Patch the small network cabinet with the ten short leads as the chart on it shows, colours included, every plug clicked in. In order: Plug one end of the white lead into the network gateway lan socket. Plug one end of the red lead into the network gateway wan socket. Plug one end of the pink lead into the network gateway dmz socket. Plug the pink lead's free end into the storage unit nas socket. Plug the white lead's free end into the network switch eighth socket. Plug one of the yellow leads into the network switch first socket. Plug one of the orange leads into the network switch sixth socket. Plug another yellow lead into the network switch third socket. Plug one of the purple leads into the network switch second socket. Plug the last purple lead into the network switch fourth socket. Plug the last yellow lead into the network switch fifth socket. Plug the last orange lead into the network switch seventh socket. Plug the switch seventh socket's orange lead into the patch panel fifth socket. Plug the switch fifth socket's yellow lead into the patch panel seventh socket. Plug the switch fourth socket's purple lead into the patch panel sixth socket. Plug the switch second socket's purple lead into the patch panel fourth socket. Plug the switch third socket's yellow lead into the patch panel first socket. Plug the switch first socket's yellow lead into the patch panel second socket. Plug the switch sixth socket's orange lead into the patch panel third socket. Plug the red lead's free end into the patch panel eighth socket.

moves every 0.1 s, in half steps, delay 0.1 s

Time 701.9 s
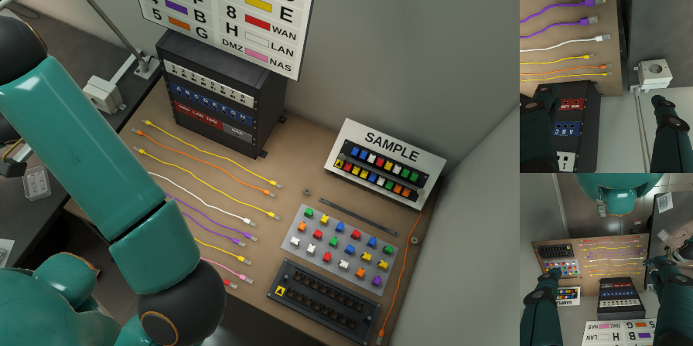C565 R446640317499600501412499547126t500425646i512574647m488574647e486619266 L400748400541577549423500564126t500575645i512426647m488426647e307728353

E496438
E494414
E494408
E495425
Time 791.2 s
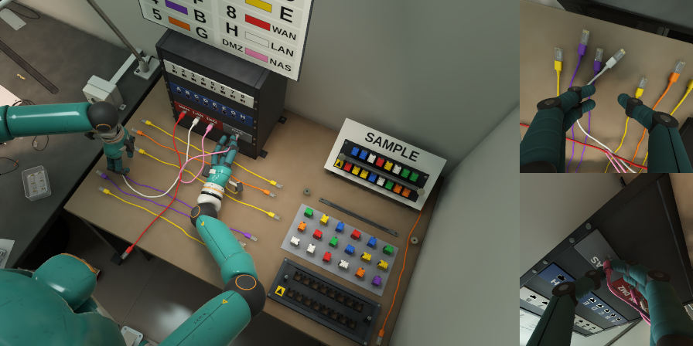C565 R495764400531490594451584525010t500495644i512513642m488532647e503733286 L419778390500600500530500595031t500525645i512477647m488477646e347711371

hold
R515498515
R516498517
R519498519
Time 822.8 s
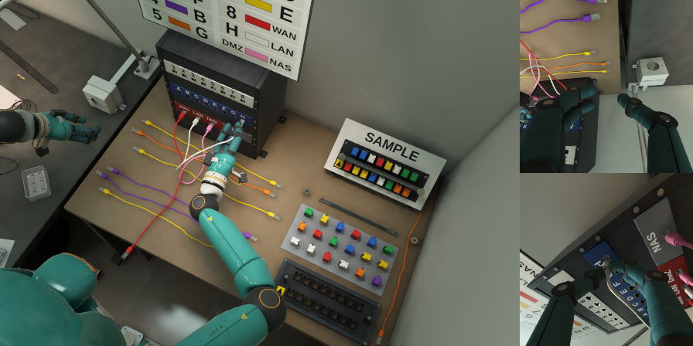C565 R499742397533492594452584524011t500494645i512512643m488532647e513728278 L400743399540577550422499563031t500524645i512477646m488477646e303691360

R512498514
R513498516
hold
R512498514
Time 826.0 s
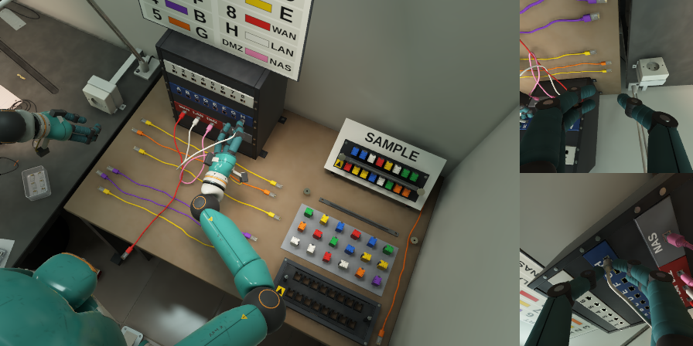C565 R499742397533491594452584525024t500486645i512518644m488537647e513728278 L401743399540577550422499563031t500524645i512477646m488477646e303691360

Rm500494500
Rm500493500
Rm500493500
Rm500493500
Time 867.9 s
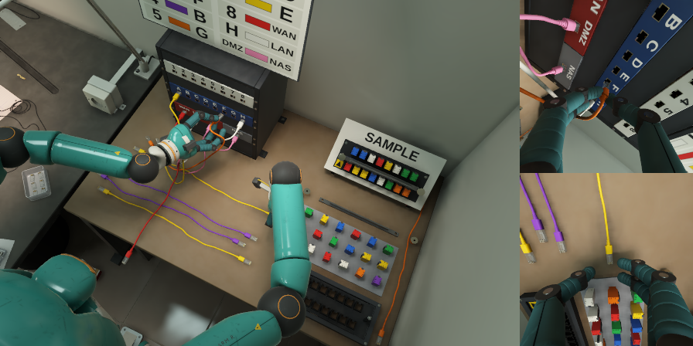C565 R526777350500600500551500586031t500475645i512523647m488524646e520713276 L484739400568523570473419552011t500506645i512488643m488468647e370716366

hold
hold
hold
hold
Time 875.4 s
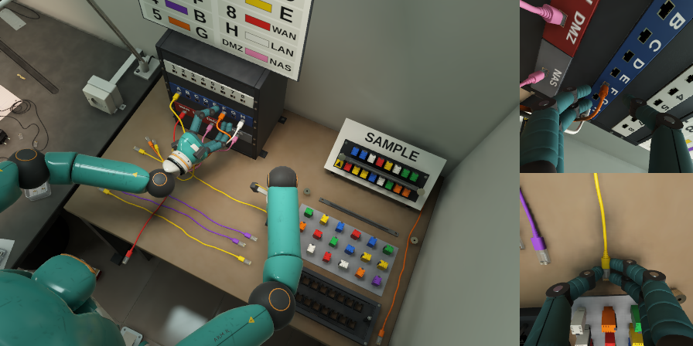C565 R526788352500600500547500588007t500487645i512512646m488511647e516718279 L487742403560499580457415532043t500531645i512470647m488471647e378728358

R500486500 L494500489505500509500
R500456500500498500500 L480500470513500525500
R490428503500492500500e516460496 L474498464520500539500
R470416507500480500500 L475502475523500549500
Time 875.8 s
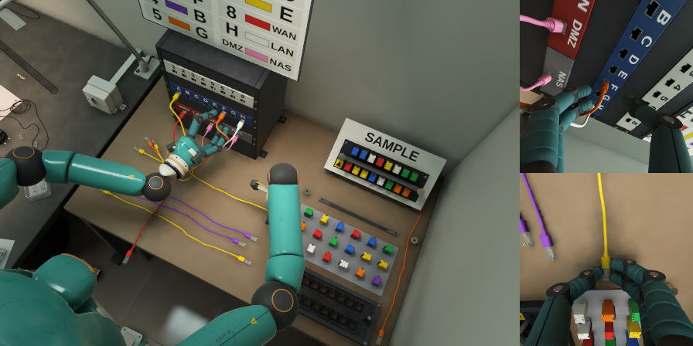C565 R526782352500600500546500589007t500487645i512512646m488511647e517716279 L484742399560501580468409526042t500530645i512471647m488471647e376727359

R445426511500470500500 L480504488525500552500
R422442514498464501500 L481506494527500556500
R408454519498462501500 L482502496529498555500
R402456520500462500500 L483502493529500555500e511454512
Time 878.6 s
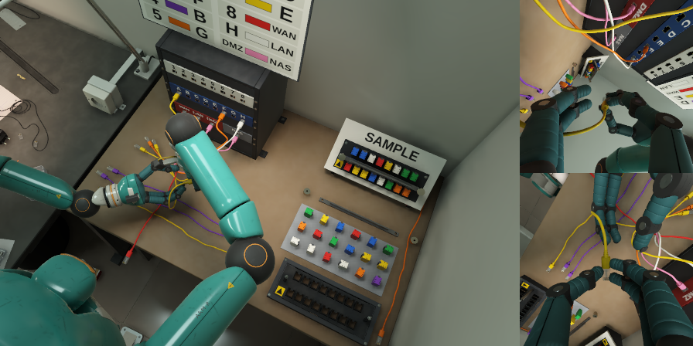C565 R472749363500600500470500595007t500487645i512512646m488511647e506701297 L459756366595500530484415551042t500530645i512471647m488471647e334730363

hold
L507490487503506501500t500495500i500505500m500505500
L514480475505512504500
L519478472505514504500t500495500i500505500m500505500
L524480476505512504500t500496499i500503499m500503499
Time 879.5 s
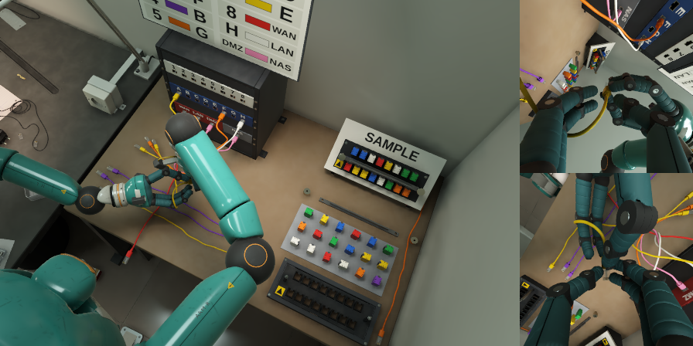C565 R472749363500600500470500595007t500487645i512512646m488511647e506701297 L467751360598502520492413549019t500518643i512481645m488481645e341726365

Lt500507502m500494502
L500500500m500492502
Lm500495501
hold
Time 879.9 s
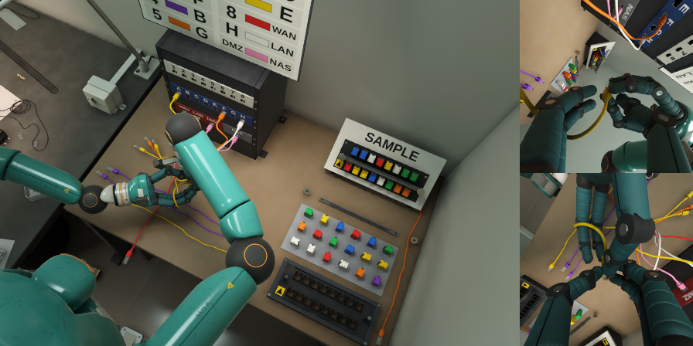C565 R472749363500600500470500595007t500487645i512512646m488511647e506701297 L467751360598502520492413549029t500523645i512478647m488477647e341726365

hold
hold
Lm500501500
hold
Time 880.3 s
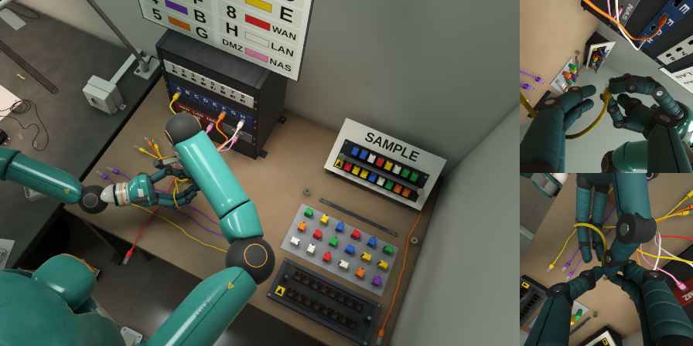C565 R472749363500600500470500595007t500487645i512512646m488511647e506701297 L467751360598502520492413549031t500524645i512477647m488474647e341726365

Lm500502500
Lm500502500
Lm500502500
Lm500502499
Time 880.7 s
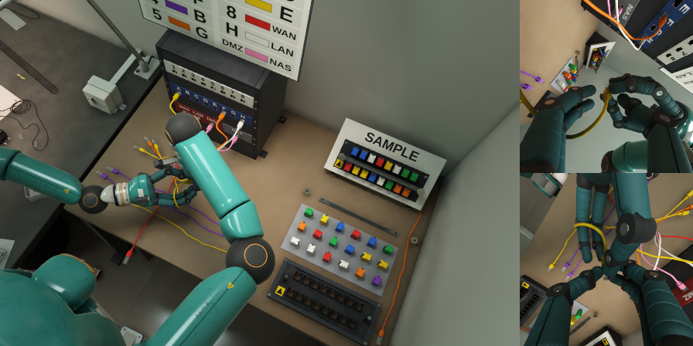C565 R472749363500600500470500595007t500487645i512512646m488511647e506701297 L467751360598502520492413549031t500524645i512477647m488475647e341726365

hold
hold
Lm500501500
hold
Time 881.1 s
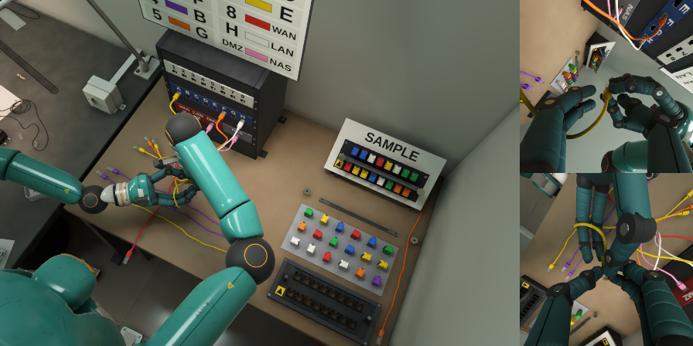C565 R472749363500600500470500595007t500487645i512512646m488511647e506701297 L467751360598502520492413549030t500524645i512477647m488477646e341726365

hold
hold
Lt500487500i500513500m500490500
Lt500479497i500522491
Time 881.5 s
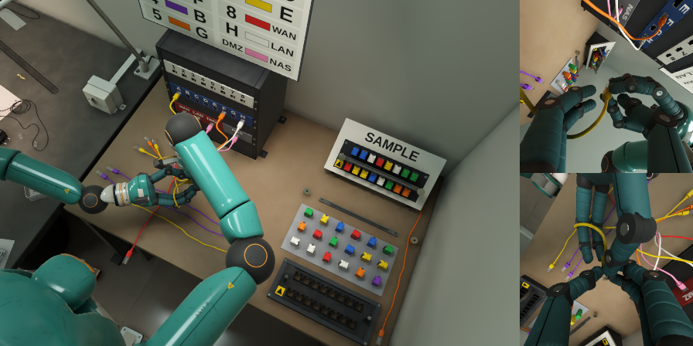C565 R472749363500600500470500595007t500487645i512512646m488511647e506701297 L467751360598502520492413549029t500524645i512478647m488478646e341726365

Lt500480496i500522491m500491500
Lt500488497i500521489
Lt500485494i500520488
Lt500480491
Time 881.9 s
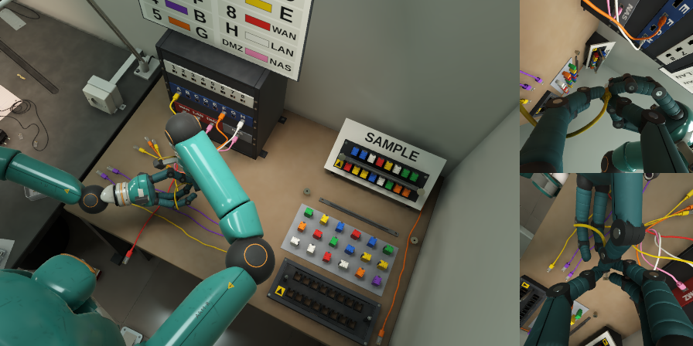C565 R472749363500600500470500595007t500487645i512512646m488511647e506701297 L467751360598502520492413549014t500510645i512491643m488468647e341726365

hold
Lt500482492
Li500521488
hold
hold
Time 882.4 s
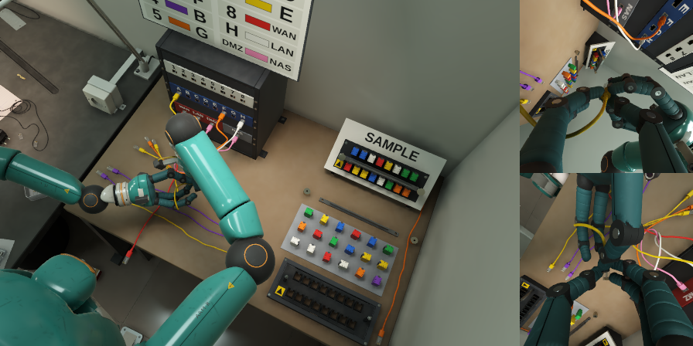C565 R472749363500600500470500595007t500487645i512512646m488511647e506701297 L467751360598502520492413549012t500508645i512490643m488467647e341726365

Rt500505498i500497499m500496499
Rt500501500i500500501m500499500
Rt500499500i500502500m500501500
Rt500498500i500503500m500503500
Rt500497499i500504499m500504499
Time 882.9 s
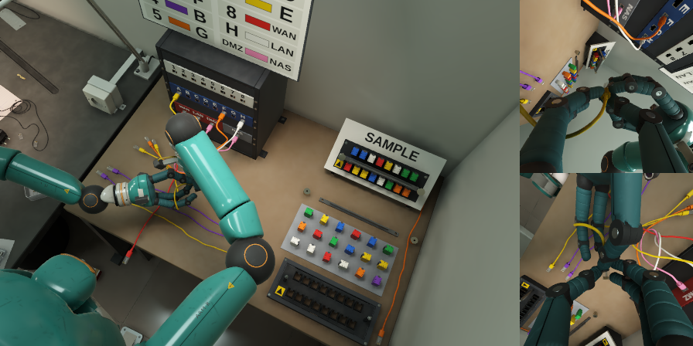C565 R472749363500600500470500595010t500485646i512513647m488512647e506701297 L467751360598502520492413549012t500507645i512489643m488467647e341726365

Rt500492500i500508500m500509500
Rt500491500i500509500m500510500
hold
hold
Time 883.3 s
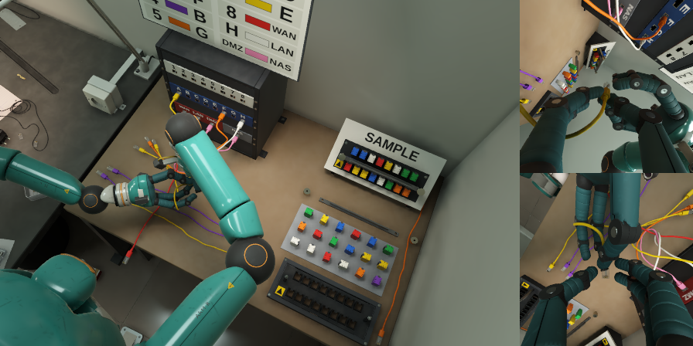C565 R472749363500600500470500595026t500478646i512521647m488520647e506701297 L467751360598502520492413549012t500507645i512489643m488467647e341726365

hold
R500484500
R502452499
R519442485500508500500
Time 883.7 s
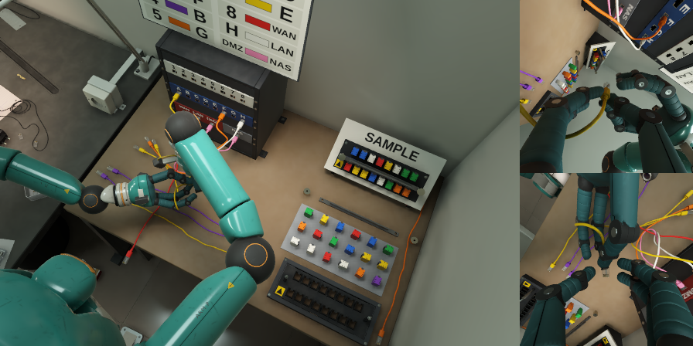C565 R472744363500600500470500595030t500476646i512523647m488523647e506698297 L467751360598502520492413549012t500507645i512489643m488467647e341726365

R551464464500522500500
R574498447500534500500 L492496515496492502500
R581524444500540500500 L480486544494482505500
R578546446498542501500 L468476569490472507500e487450518
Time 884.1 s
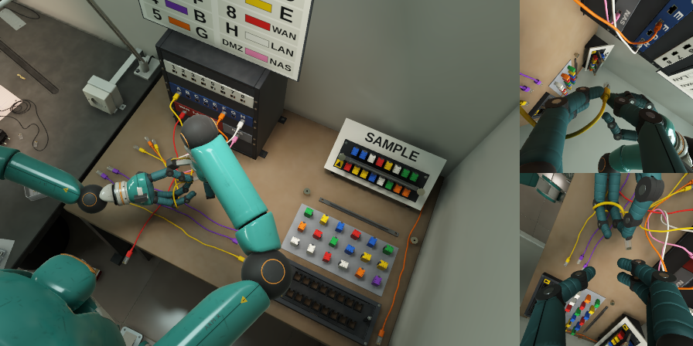C565 R484741354500600500488500599031t500476646i512524647m488523647e513697290 L466750362597504524491414550012t500507645i512489643m488467647e341725366

R571564449498544501500 L461470584488464511500
R563574453500542500500 L457468590488462511500
R563578453500542500500e532528436 L456470593488462511500
R562578454500542500500 L476474592487462509500
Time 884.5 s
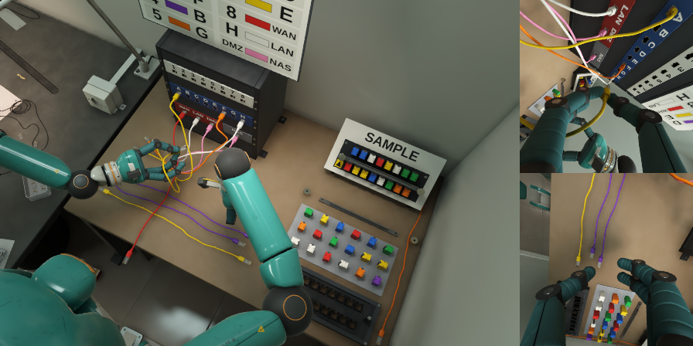C565 R499755343500600500520500598031t500476646i512524647m488523647e523704275 L457744381587514547484417554012t500507645i512489643m488467647e337713369

R560580455500544500500 L508480593485460510500
R546578467500536500500 L534490586489468510500
R525574482500524500500 L545496573494482505500
R504554495500512500500 L539500556e544490502
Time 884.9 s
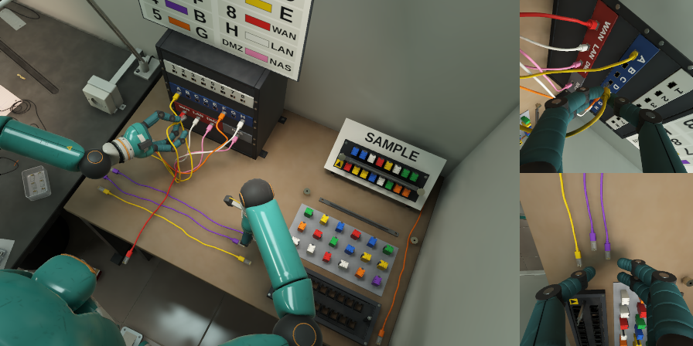C565 R510772335500600500547500588031t500476646i512524647m488523647e527711263 L460741401572524565476421556012t500507645i512489643m488467647e345706372

R498524501 L526500541
L515498524
hold
L503500501
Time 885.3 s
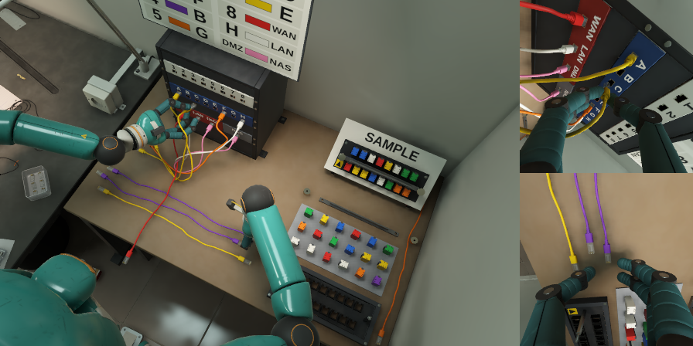C565 R510777335500600500550500586031t500476646i512524647m488523647e526714262 L465740409571524566475421556012t500507645i512489643m488467647e351704372

hold
hold
hold
hold
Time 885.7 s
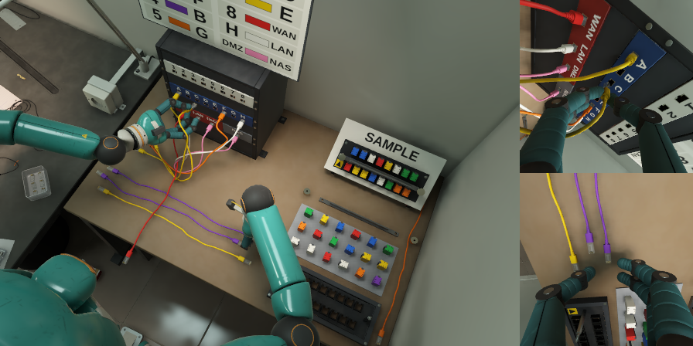C565 R510777335500600500550500586031t500476646i512524647m488523647e526714262 L465741409571524566475421556012t500507645i512489643m488467647e352705372

hold
hold
hold
hold
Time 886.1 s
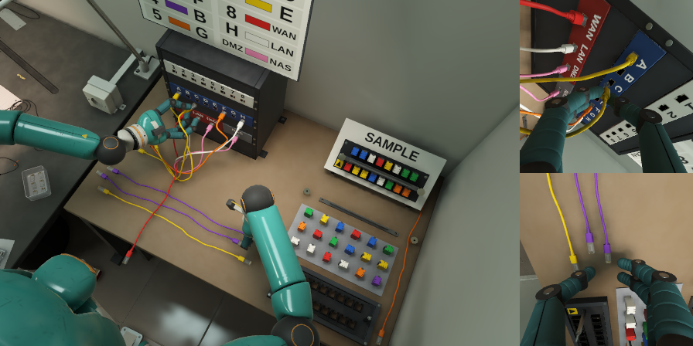C565 R510777335500600500550500586031t500476646i512524647m488523647e526714262 L465741409571524566475421556012t500507645i512489643m488467647e352705372

hold
hold
R494518505500496500500t500505500i500495500m500495500 L502498508499506503500
R489536510500492500500t500504499i500498499m500497499 L505496513497510504500
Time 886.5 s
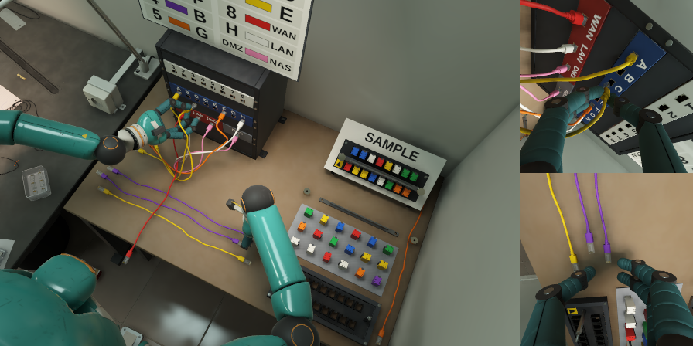C565 R510777335500600500550500587030t500476646i512523647m488523647e526714262 L465741409572525565476421557012t500507645i512489643m488467647e352705372

R491546509500492500500t500503500i500497500m500497500 L505496513497508504500
R496542505t500503499m500498499 L502498508
R498534501t500506498i500496499m500496499 L498498505
R500522500t500501500i500499500m500499500 L497496504
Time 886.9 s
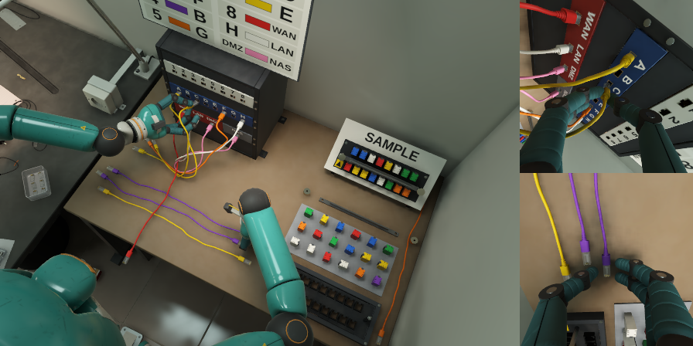C565 R509787337500600500546500589022t500480645i512520646m488519646e524718264 L466740411574527561480422559012t500507645i512489643m488467647e351702372

R500512500t500503499i500497499m500497499 L496494505
Rt500497501i500500501m500501501 L496496505502498499500
Rt500498501 L501500502508492494500
L505504497514484488500
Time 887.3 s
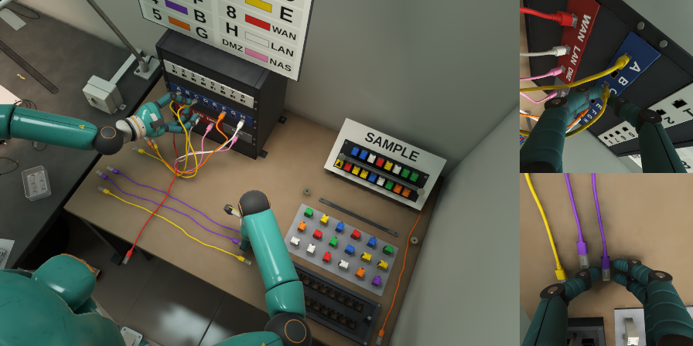C565 R509789337500600500546500589019t500481645i512518646m488517646e523720264 L465739412573524564477421556012t500507645i512488644m488467647e351703372

Rm500502501 L508508498519480485500
L511510499521478484500
Rm500502501 L512510498524478485500
Ri500501501 L514510497522478486500
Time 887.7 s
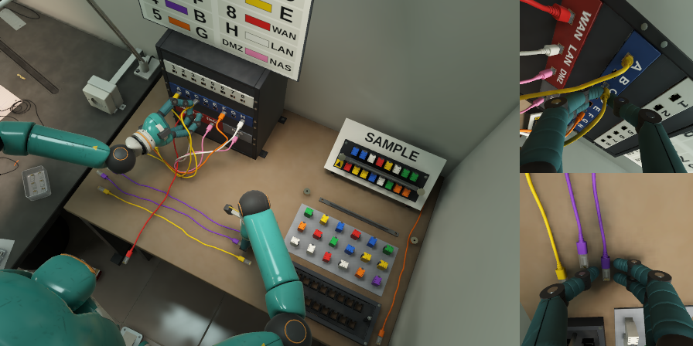C565 R509789337500600500546500589019t500481645i512518646m488518646e524720264 L467741412565509576462417542012t500507645i512488643m488467647e356713370

Rt500499501 L510506497513486491500
Rm500503501 L504502500505496497500
Rt500499500
hold
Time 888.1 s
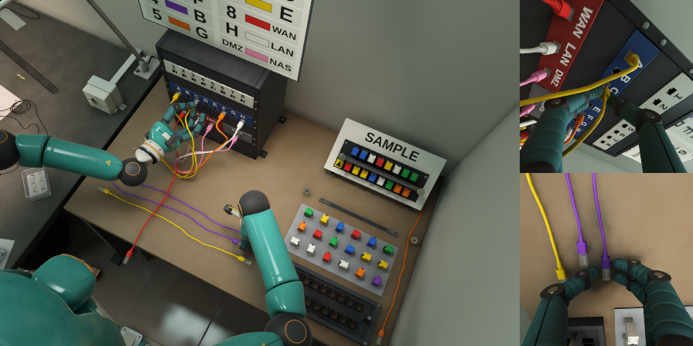C565 R509788337500600500546500589020t500481646i512518647m488518647e524720264 L468742411558499581455416531012t500507645i512488643m488467647e362720366

hold
hold
Ri500502500
hold
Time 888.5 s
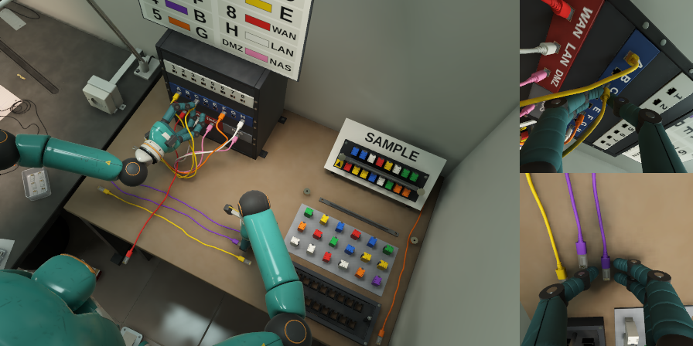C565 R509788337500600500546500589021t500480645i512518647m488518647e524720264 L468742411558499581455416531012t500507645i512488643m488467647e362720366

L503498505
L502498508
L503498510
L504498512
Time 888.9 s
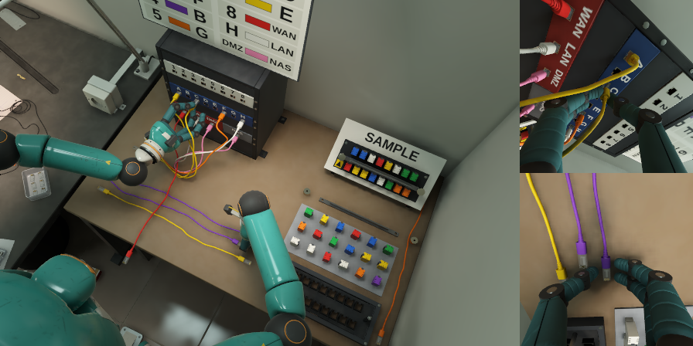C565 R509788337500600500546500589022t500480645i512519647m488519647e524720264 L468742412558499581455416532012t500507645i512488643m488467647e362720366

hold
hold
hold
R500502500t500505500i500495500m500496500 L502498512
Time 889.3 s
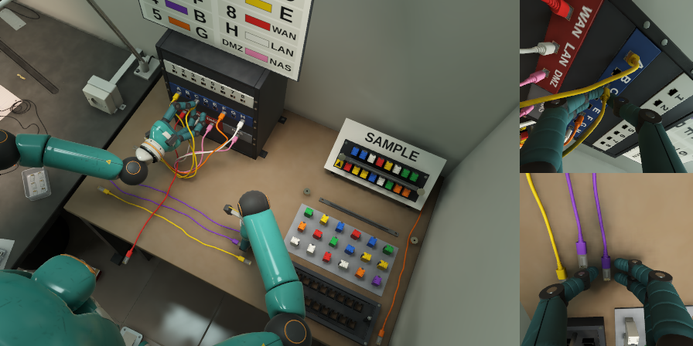C565 R509788337500600500546500589022t500480645i512519647m488519647e524720264 L468742412559499581455416532012t500507645i512488643m488467647e362720366

R500500500m500495500 L502498517
Rt500505500i500495500 L504498520
Rt500505500i500495500m500495500 L505496522
Rt500505500i500495500m500495500
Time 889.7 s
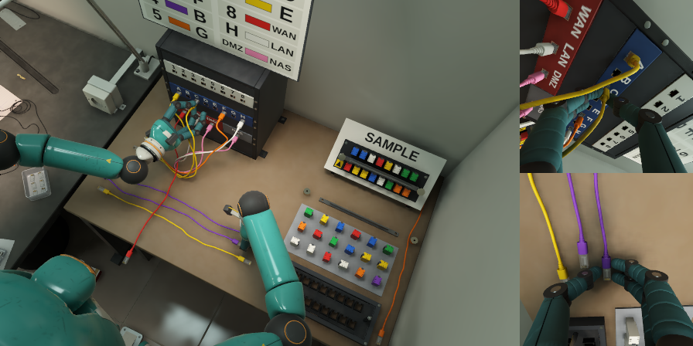C565 R509788336500600500546500589012t500485645i512514647m488514647e524720264 L468742413559500581455416532012t500506644i512488643m488467647e362720366

Rt500505500i500495500m500495500 L503498519
Rt500502499i500498499m500498499
Rt500505497i500496498m500496498
Rt500509496i500493497m500494497
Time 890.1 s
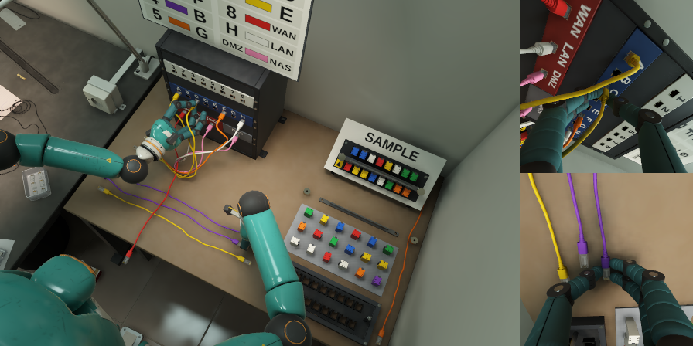C565 R509788336500600500546500589009t500487646i512513647m488512647e524720264 L469742413559500581455416532011t500506644i512488643m488467647e363720366

Rt500510495i500492497m500493497
Rt500510496
R500504504
Ri500492497
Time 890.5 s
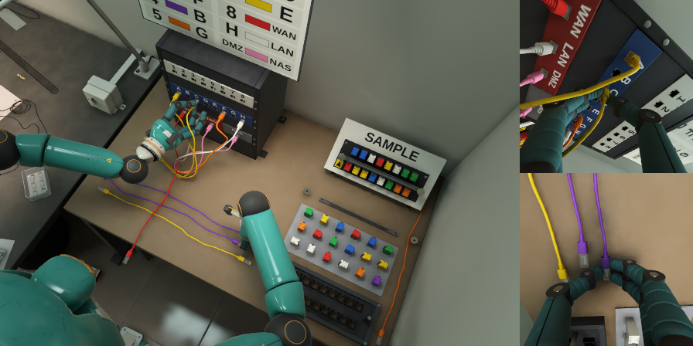C565 R509788337500600500546500589007t500488645i512512647m488512646e523720264 L469742413559500581455416532011t500506644i512488643m488467647e363720366

hold
R501504502
hold
L501500520
L502502521
L502502526
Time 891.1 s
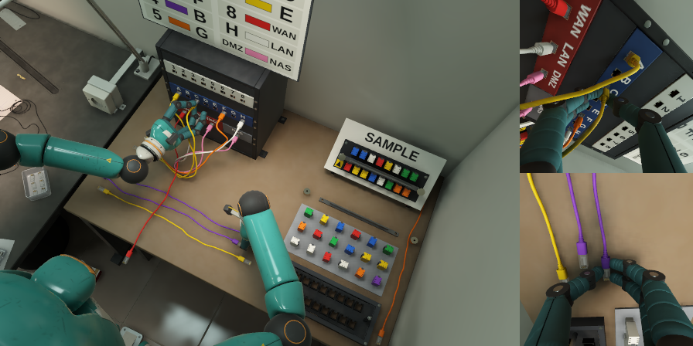C565 R509788337500600500546500589007t500488645i512512647m488512646e523720264 L469742413559500581455416532011t500506644i512488643m488467647e363720366

L504502529
L505500531
L506500533
L506500533
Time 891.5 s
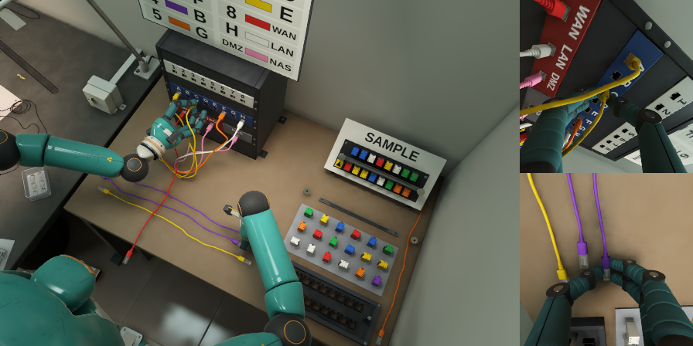C565 R509788337500600500546500589007t500488645i512512647m488512646e523720264 L469742414559499581456416532011t500505644i512487642m488467647e363720366

L504500534
L504500534
hold
L502500521
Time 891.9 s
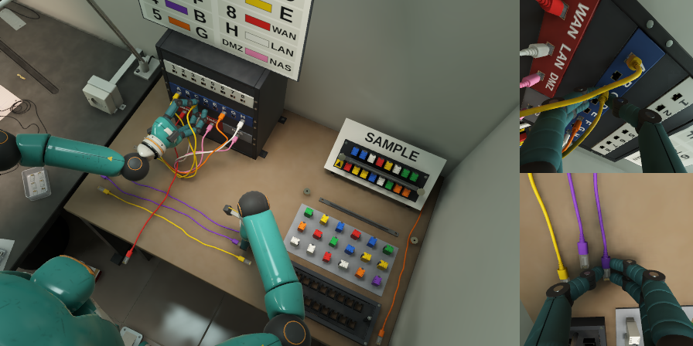C565 R509788336500600500546500589007t500488645i512512647m488512646e523720264 L469742414559499581456416532010t500505643i512487642m488467647e363720366

L500500504
L498500492e499494503
L496500488
L497498490
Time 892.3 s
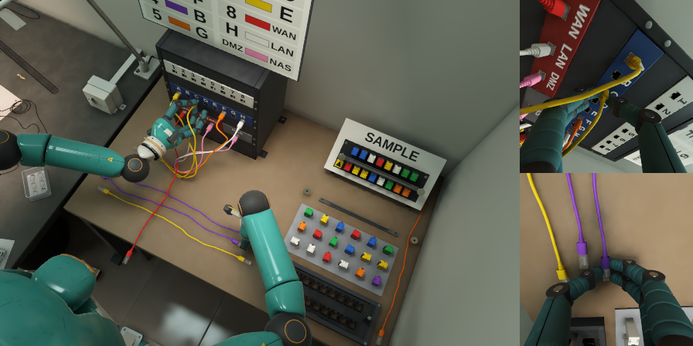C565 R509789337500600500546500589007t500488645i512512646m488511646e524720264 L469742414558499581455416531011t500506644i512487643m488467647e363720367

L497498490
hold
hold
Lt500520500i500486503m500508500
Lt500531500i500479504m500504500
